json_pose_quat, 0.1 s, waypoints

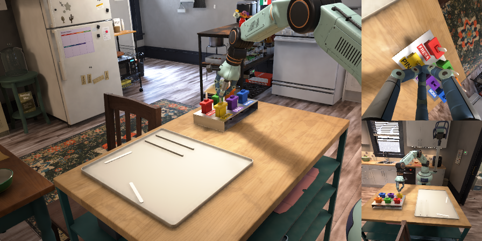R 684 -270 149, 38 -1 -93, 43 -88 19, 0, tips 0 -6 146, 6 4 146, -6 4 147. Base. Camera -30 730 574, 63 -66 -40, -74 -67 -6
{"arm": {"position": [0.684, -0.270, 0.149], "rotation": [0.052, 0.952, 0.238, 0.186], "gripper": 0.000, "thumb": [0.000, -0.006, 0.146], "index": [0.006, 0.004, 0.146], "middle": [-0.006, 0.004, 0.147]}, "base": [0.000, 0.000, 0.000]}

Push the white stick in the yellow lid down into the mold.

{"arm": {"position": [0.681, -0.271, 0.160], "rotation": [0.057, 0.943, 0.247, 0.215], "gripper": 0.009, "thumb": [0.000, -0.016, 0.146], "index": [0.013, 0.008, 0.146], "middle": [-0.013, 0.008, 0.146]}}
